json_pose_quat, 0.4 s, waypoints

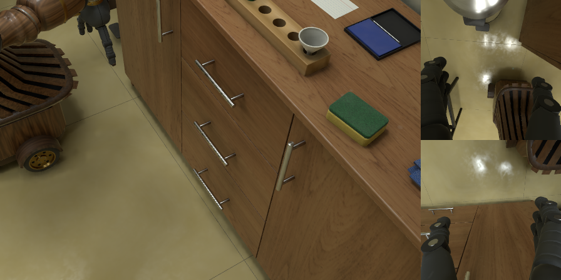R 242 -328 241, 0 0 -100, 0 100 0, 126, tips 0 -75 145, 23 74 147, 0 74 147, -23 74 147. L 459 237 240, 0 0 -100, 0 -100 0, 126, tips 0 76 145, 23 -74 147, 0 -74 147, -23 -74 147. Camera -82 -1356 1186, 34 50 -79, 85 -52 4
{"right": {"position": [0.242, -0.328, 0.241], "rotation": [0.000, 0.000, -1.000, 0.000], "gripper": 0.126, "thumb": [0.000, -0.075, 0.145], "index": [0.023, 0.074, 0.147], "middle": [0.000, 0.074, 0.147], "ring": [-0.023, 0.074, 0.147]}, "left": {"position": [0.459, 0.237, 0.240], "rotation": [0.000, -1.000, 0.000, 0.001], "gripper": 0.126, "thumb": [0.000, 0.076, 0.145], "index": [0.023, -0.074, 0.147], "middle": [0.000, -0.074, 0.147], "ring": [-0.023, -0.074, 0.147]}}

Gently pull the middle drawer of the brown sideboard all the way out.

{"right": {"position": [0.242, -0.328, 0.232]}, "left": {"position": [0.459, 0.237, 0.231], "rotation": [0.000, -1.000, 0.000, 0.000]}}
